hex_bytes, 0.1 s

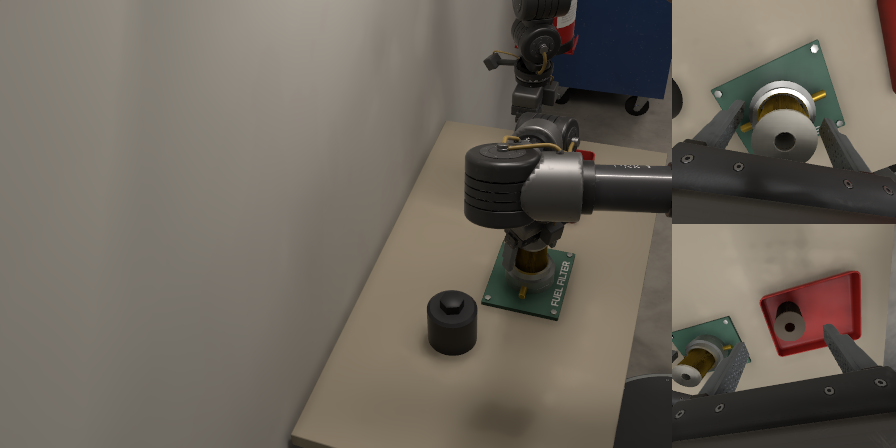R 273 1007 1315, 0 100 0, 41 0 91, 90. L 243 1113 1095, -9 99 15, 86 0 52, 90. Camera 1187, -7 68 73, 99 10 0

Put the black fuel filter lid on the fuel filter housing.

8008008008008008002DE800800800800800800000
